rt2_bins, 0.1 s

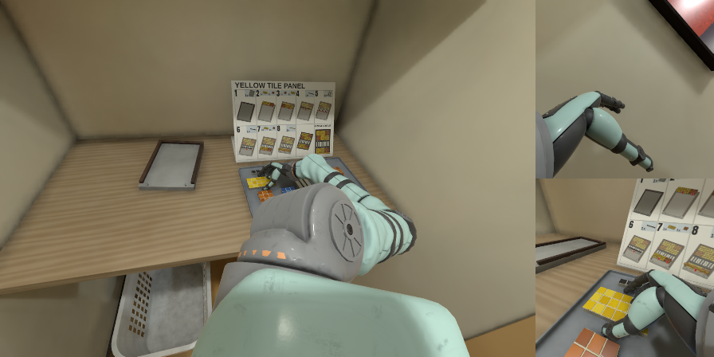R 149 -666 856, 58 32 -75, 48 -88 0, 41, tips 14 3 104, 13 76 105, 5 37 63. L 347 286 990, 79 -59 17, -55 -80 -25, 81, tips 13 10 103, 18 -89 104, 3 -89 105. Base. Head -78 41. Camera 58 -83 1401, 9 -74 -67, -97 -21 10

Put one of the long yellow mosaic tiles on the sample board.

0 128 128 128 128 128 128 127 128 128 128 128 126 129 128 128 128 128 128 128 128 128 128 0 128 128 128 128 128 128 128 128 128 128 128 128 128 128
